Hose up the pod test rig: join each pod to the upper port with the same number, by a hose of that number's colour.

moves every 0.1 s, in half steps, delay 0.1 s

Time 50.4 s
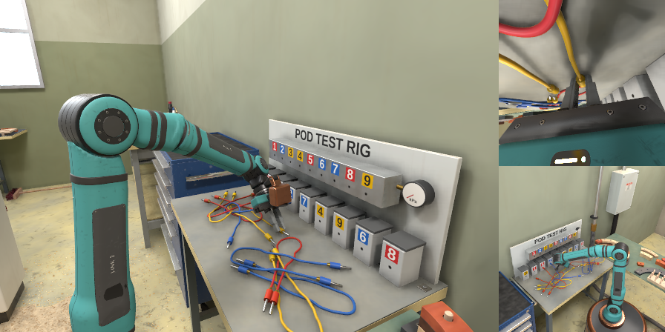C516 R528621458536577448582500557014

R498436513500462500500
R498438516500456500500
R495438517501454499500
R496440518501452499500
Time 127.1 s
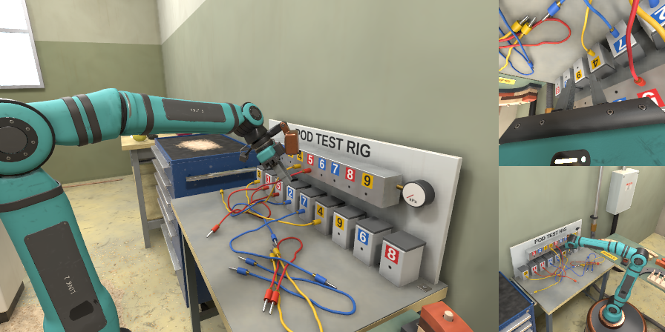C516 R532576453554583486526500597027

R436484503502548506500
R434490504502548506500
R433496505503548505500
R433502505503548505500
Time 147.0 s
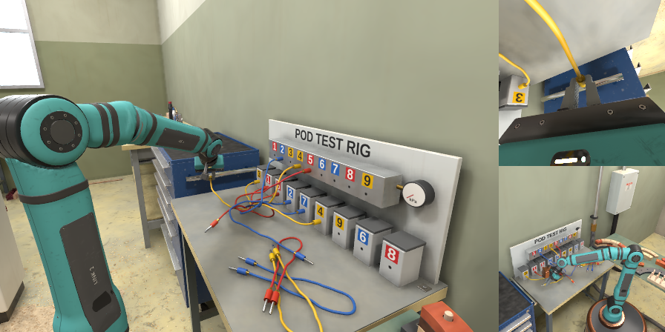C516 R461595529494578563401500490014

R551410463500548498500
R556416458500548498500
R561420454500548498500
R566428450500548500500
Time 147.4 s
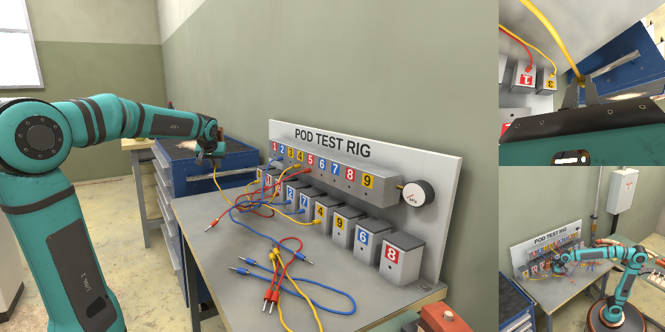C516 R470581523511578562401500517013

R571434448500548500500
R574442446500550500500
R577448443499550498500
R579458441499550498500
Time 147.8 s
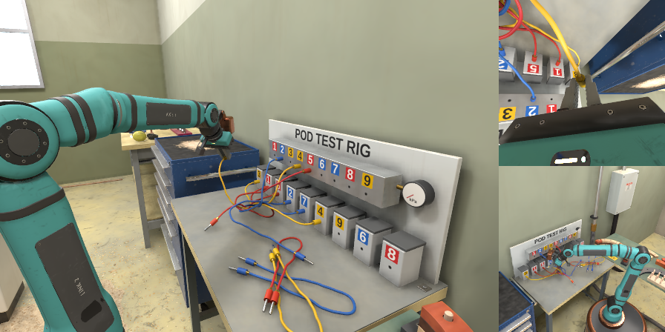C516 R482570515527578557410499544015

R584466440499548498500
R588476440500548500500
R591486444500548500500
R594500450500548500500
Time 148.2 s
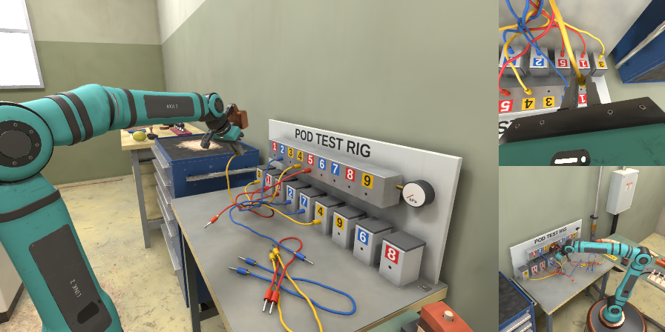C516 R496565505541578547425499567015

R597512460499548499500
R598526478499548499500
R595540496498548499500
R591548512498538499500
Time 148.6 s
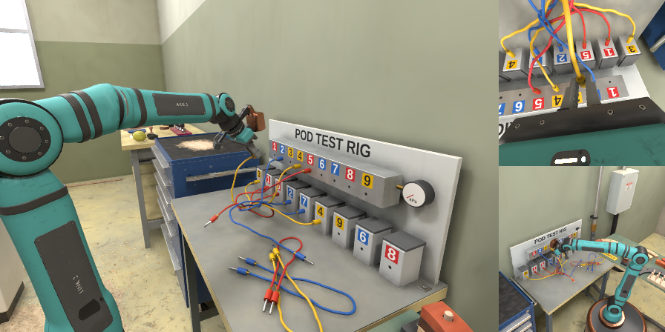C516 R512567499553578534446499584015

R587548521498524499500
R578538519
R566524515500504500500
R541512507
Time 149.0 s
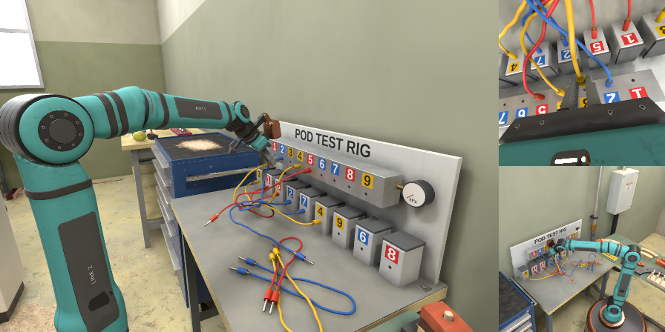C516 R526574503557578526459500591015

R521504503
hold
hold
hold
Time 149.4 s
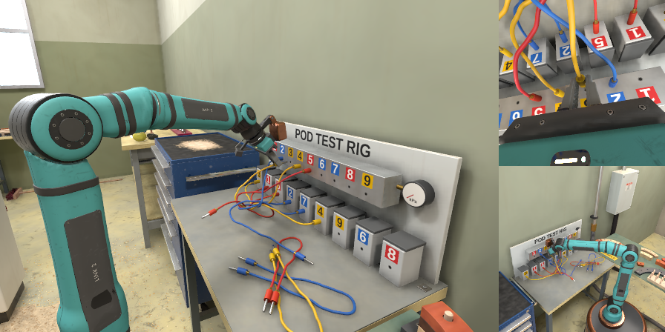C516 R530576503557578526459500591015

hold
hold
hold
R506498501498502504500
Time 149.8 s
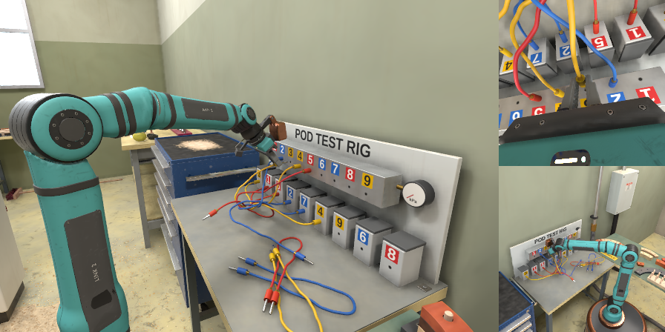C516 R530576503557578526459500591015

R514498504498502505500
R519498506498502505500
R520498509
R523498508
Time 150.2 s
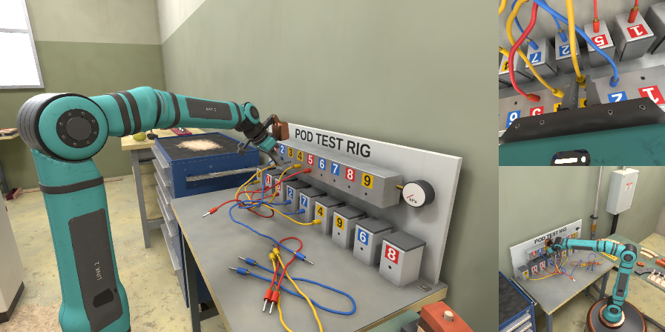C516 R532576504555580524460500592015

R526498509
R528496510501500498500
R529498513502500496500
R529498513
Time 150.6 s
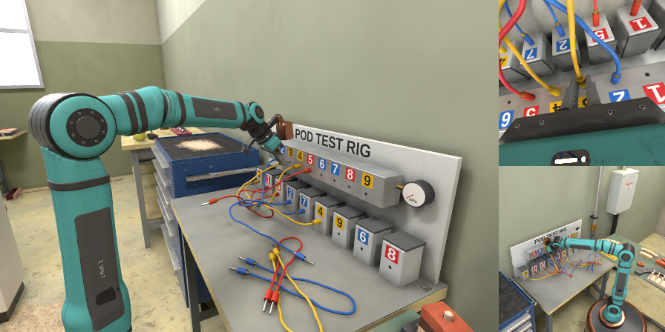C516 R536576506555580524460500592015

R533498514503500493500
R533498514
R537498516
R537500516
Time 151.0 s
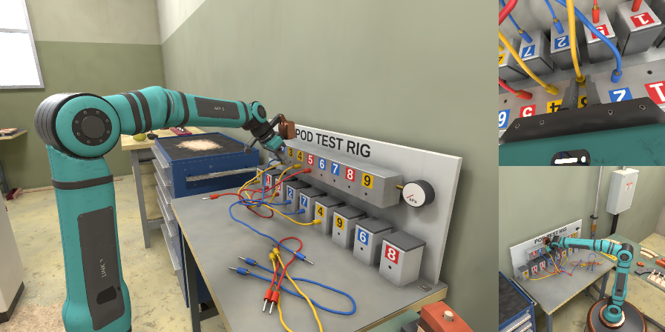C516 R538576507555580524460500592015

hold
R521500507503500493500
hold
R512500503502500495500
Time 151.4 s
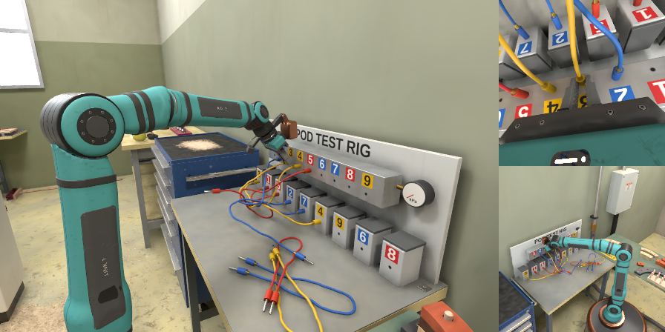C516 R540576508555580524460500592015

R503498499501500498500
R499498497500500500500
R495496496
R495496496499500502500
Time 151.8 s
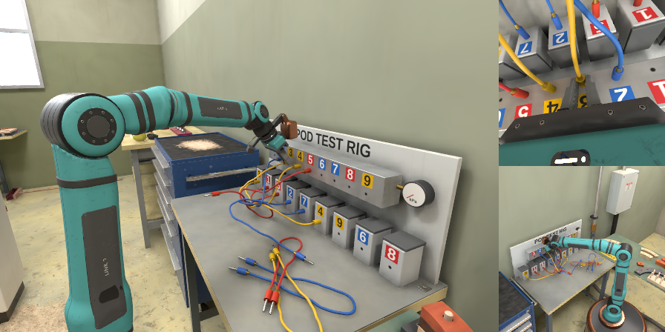C516 R540576508555580524460501592014

hold
hold
hold
hold
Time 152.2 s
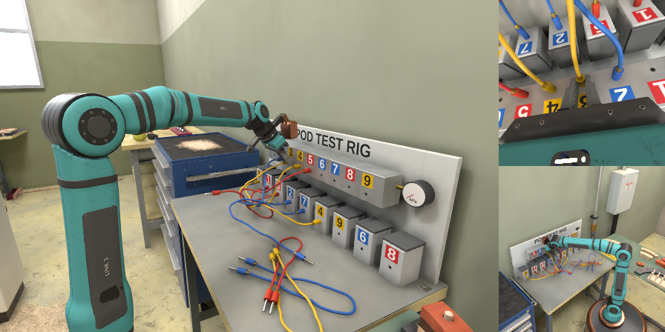C516 R540576508555580524460500592014

hold
R499496497500500500500
hold
hold
hold
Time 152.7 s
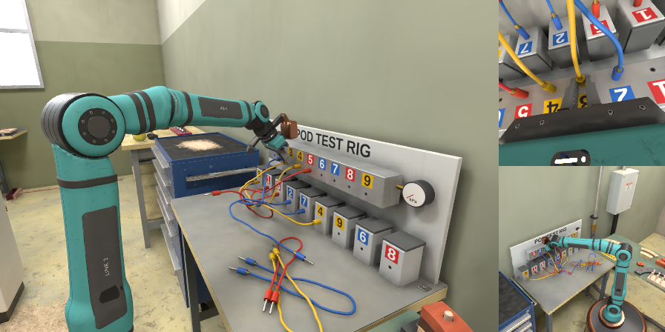C516 R540576508555580524460500591014

R499498497
hold
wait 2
R498498499500500500513
hold
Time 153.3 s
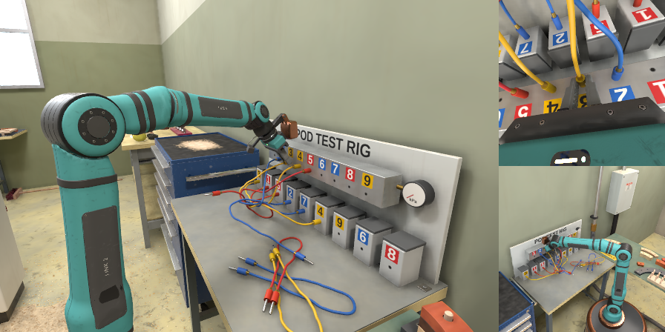C516 R540576508555580524460500591014

hold
hold
R497492497
R485470489
R469444482500498500500
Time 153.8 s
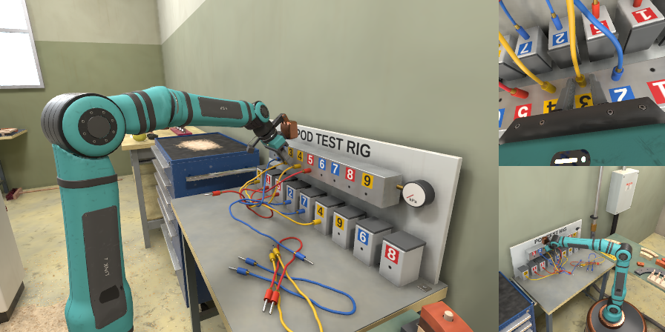C516 R540575508555580524460500591027

R457424479500484500500
R454418480499470502500
R456422482499458502500
R457430482498452504500
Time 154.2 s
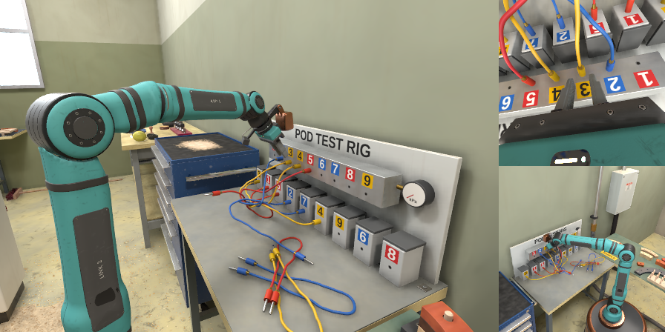C516 R534565505553581527453501588027

R458438481499450502500
R455442480500450503500
R454446480500450503500
R453452477497450503500
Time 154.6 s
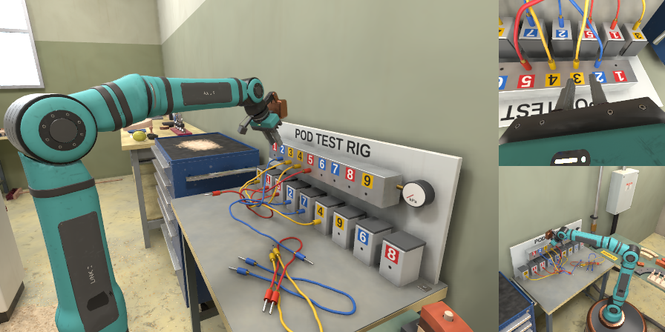C516 R527555503542582540431501572027

R449460476497448503500
R446464473498448501500
R445470472498450501500
R445476471498450501500
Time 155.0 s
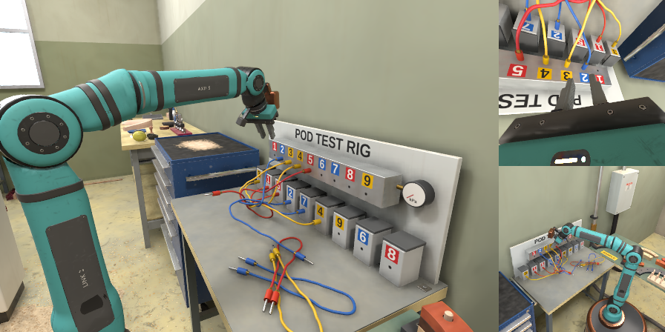C516 R519548499528583549413501549027

R444484469496450502500
R443492468497450503500
R442498467499450502500
R441504466498450500500
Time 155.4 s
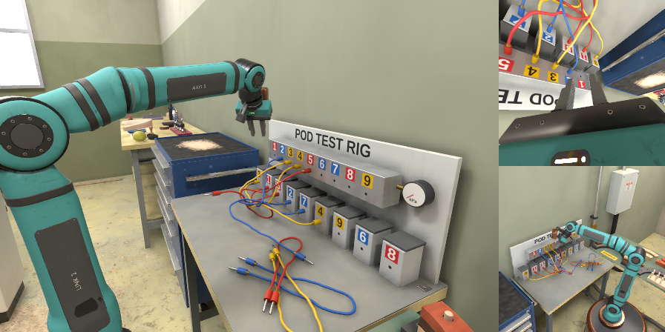C516 R510545494513584553402501522027

R442512466498450500500
R443518468496448500500
R448524468496450502500
R448530468496450500500
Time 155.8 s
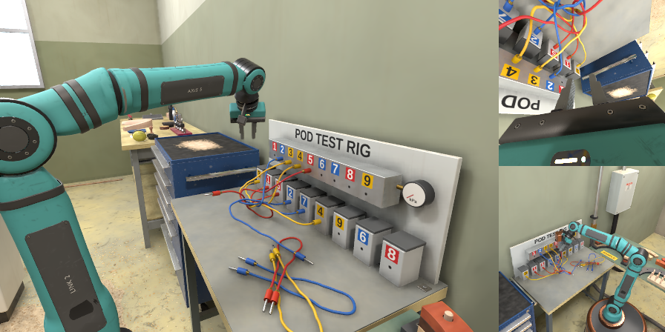C516 R501547489497584554400501493027

R450536468498450500500
R452540469498450500500
R455546470498450501500
R457550471496450500500
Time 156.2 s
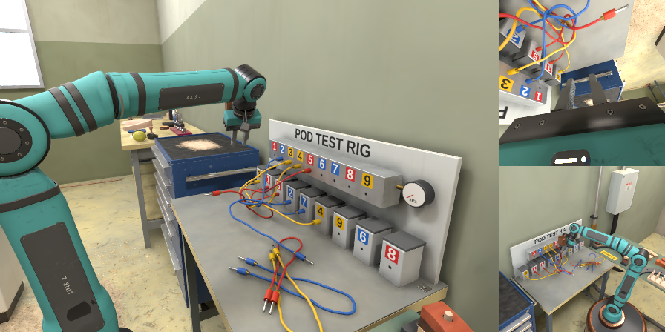C516 R492553484482585549406501465027

R460556473496450500500
R460560473497450498500
R464568474498450499500
R468568476498452499500
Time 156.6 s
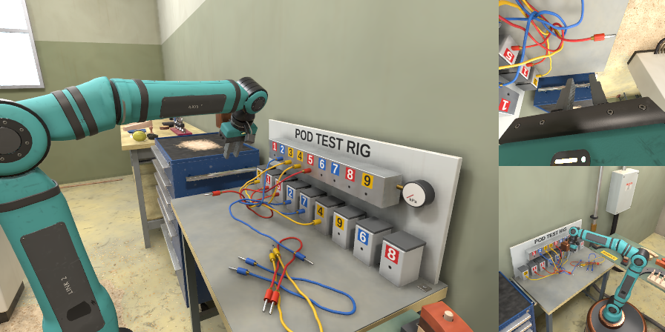C516 R486562479469586541420500439027

R478552483497466500500
hold
hold
R497498497500498500500
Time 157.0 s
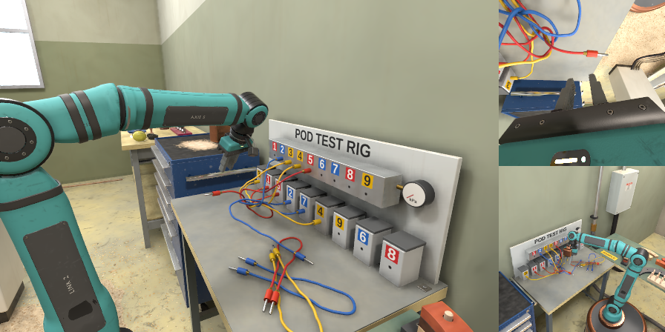C516 R482572476462587532435500424027

R499498498
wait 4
R496498498
hold
hold
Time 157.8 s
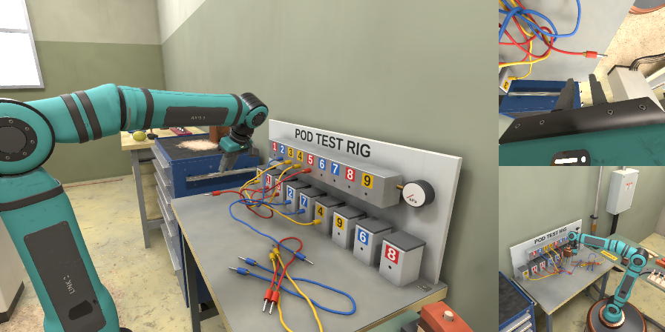C516 R481572476461587532436500423027

hold
hold
R494500499499484498500
R490504500497470497500
R488506502497458497500
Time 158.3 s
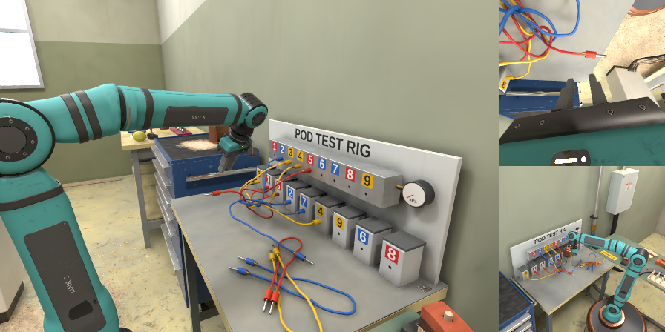C516 R481572476461587530439500421027

R488508501498454497500
R488508500498452497500
R488506499498452496500
R489506500498454496500
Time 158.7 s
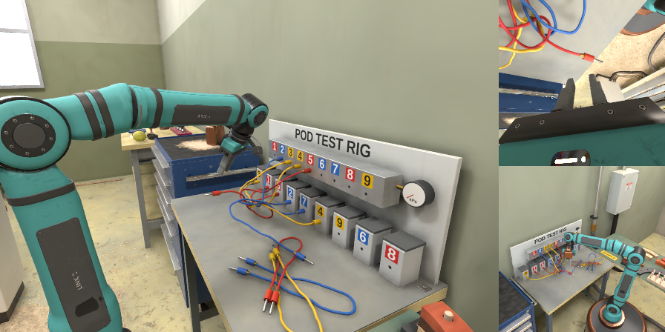C516 R479573477456588518462500407027

R491506499499454496500
R491506498499454496500
R491506498499452496500
R494508499499452496500
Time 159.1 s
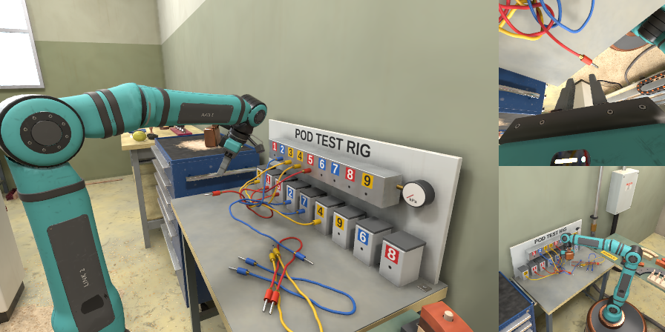C516 R478575477455589505488500401027

R494508499500454496500
R496508498500454496500
R496508496500454496500
R497510496500454496500
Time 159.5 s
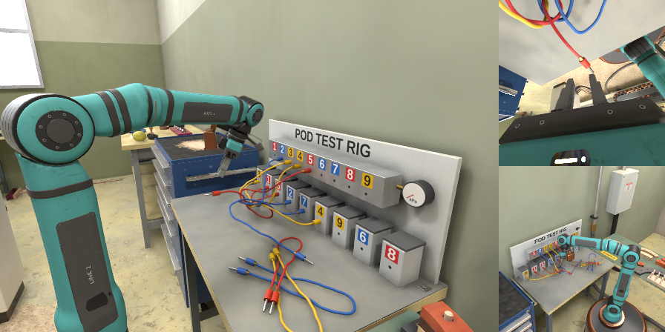C516 R477576477458590493515500401027

R497512495500452498500
R499512496501452496500
R501512496501456496500
R500508496501468498500
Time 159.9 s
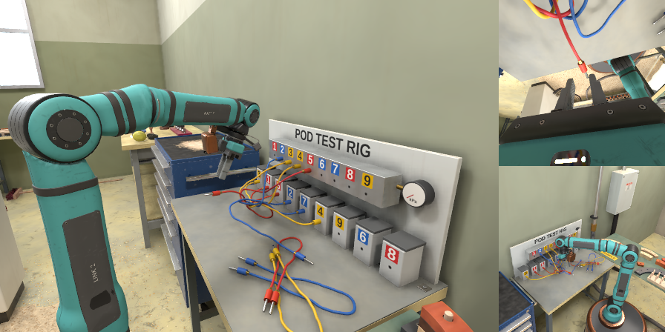C516 R477579476463591483542500409027

R499504497
hold
hold
hold
